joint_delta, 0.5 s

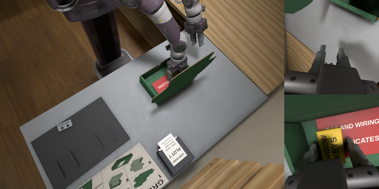R joints -36 74 11 53 -17 31 50, 542 115 854, 25 -1 -97, 0 -100 1, 71. L joints 12 21 48 97 1 -18 -91, 487 278 956, 51 11 -85, -83 -17 -52, 30. Torso joints 804. Base. Camera 738 -274 1607, -26 22 -94, 58 82 3

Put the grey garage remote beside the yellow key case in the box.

R526312548659496476486513 L499500500500502500499500 B500500500
